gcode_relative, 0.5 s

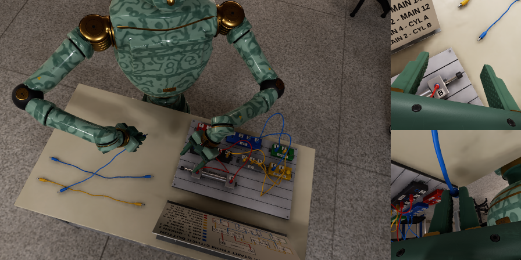R 343 -155 984, -28 54 -79, -88 -48 -1, 10. L 498 7 1031, 21 -54 -82, -93 -37 0, 71. Base. Camera 830 -144 2083, -39 17 -90, 23 97 9

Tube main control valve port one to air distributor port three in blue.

T1 G91 G1 X27.5 Y25.9 Z82.2 A-16.2 B-10.2 C48.7 S0.2
T2 G91 G1 X-6.4 Y-6.0 Z-0.7
